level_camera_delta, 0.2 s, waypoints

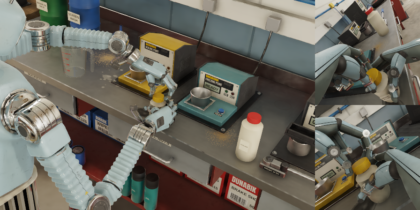R 43 898 1295, -47 30 83, 87 -3 50, 58, tips 16 54 128, 25 127 128, 6 129 127, -12 130 123, -28 124 107. L 54 844 1298, 0 100 1, -98 0 19, 37, tips 18 -63 128, 26 -119 128, 6 -113 127, -10 -64 58, -22 -63 51. Camera 950, 3 57 82, 100 -6 0

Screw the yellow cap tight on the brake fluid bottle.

R500500500500499501509t500494500i500506500m500506500r500506500l500506500 L500501500500501500508t500505500i500494500m500492500r500500501l500501501
